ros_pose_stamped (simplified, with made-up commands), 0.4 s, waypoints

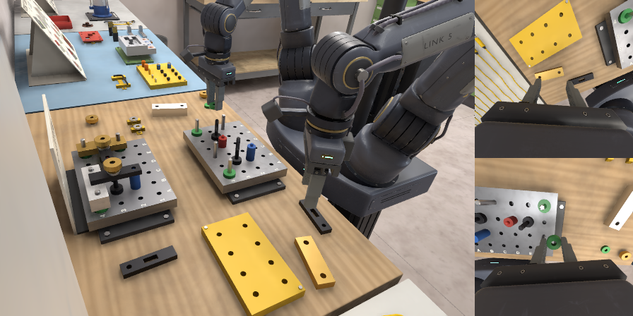R 357 -177 118, 0 0 -100, 16 -99 0, 28. L 388 279 173, 0 0 -100, -56 -83 0, 50. Base. Camera 733 600 540, -42 -70 -57, -88 46 8
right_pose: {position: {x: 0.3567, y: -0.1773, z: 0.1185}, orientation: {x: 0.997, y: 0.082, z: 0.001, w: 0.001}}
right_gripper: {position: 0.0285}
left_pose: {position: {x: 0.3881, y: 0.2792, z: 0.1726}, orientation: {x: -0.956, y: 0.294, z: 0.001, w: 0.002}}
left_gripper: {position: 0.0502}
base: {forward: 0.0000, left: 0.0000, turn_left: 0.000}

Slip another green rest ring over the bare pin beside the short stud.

right_pose: {position: {x: 0.3393, y: -0.1500, z: 0.1143}, orientation: {x: 0.996, y: 0.086, z: 0.000, w: 0.000}}
right_gripper: {position: 0.0001}
left_pose: {position: {x: 0.3886, y: 0.2794, z: 0.1723}, orientation: {x: -0.956, y: 0.295, z: 0.001, w: 0.002}}
base: {forward: 0.0002, left: -0.0001, turn_left: 0.000}
